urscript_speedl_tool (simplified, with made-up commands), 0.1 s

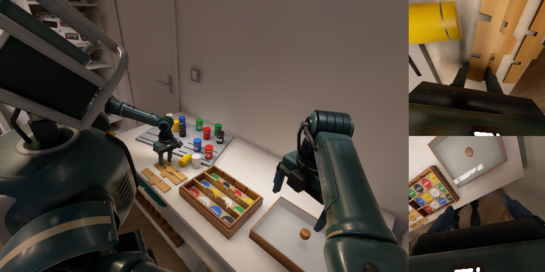R 225 383 312, 0 100 0, 48 0 -88, 110. L -183 644 779, -8 99 -9, -71 -12 -69, 37. Base. Camera 1500, 1 53 85, 100 -2 0

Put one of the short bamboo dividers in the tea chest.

right: speedl(in_tool([0.000, 0.000, 0.000, 0.00, 0.00, 0.00]), a=5)
right: rq_move(0)
left: speedl(in_tool([0.001, 0.006, -0.050, 0.00, 0.00, 0.00]), a=5)
left: rq_move(254)
set_base([0.000, 0.000, 0.00])
